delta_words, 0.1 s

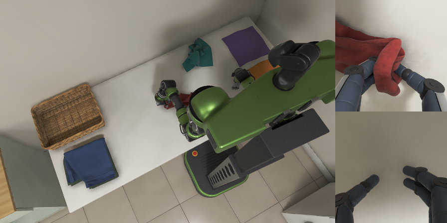R 420 1508 787, 0 100 0, -12 0 -99, 39, tips 0 -28 145, 12 27 147, -12 27 147. L -70 1535 658, 15 99 6, -90 16 -39, 4, tips 0 11 143, 12 -9 148, -12 -12 146. Base. Camera 1560, -3 93 36, 100 3 0

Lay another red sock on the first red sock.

R right 0 open 1t500500500i500500500m500500500 L right 2 up 13 away 1 tipnear 3 tipleft 6 close 4t500473484i500529484m500523488 B500500500
